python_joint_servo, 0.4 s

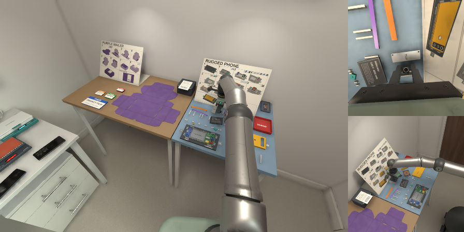R joints 9 72 6 33 -8 74 -73, 767 -97 22, 1 -4 -100, 93 -37 2, 27. Torso joints 526. Base. Camera 14 156 690, 71 5 -70, 7 -100 0
arm.servo_j([0.151, 1.265, 0.109, 0.578, -0.148, 1.289, -1.273])
arm.gripper.move(0.027)
torso.move(0.526)
base.move(0.000, 0.000, 0.000)

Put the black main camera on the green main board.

arm.servo_j([0.151, 1.267, 0.109, 0.581, -0.148, 1.284, -1.272])
arm.gripper.move(0.009)
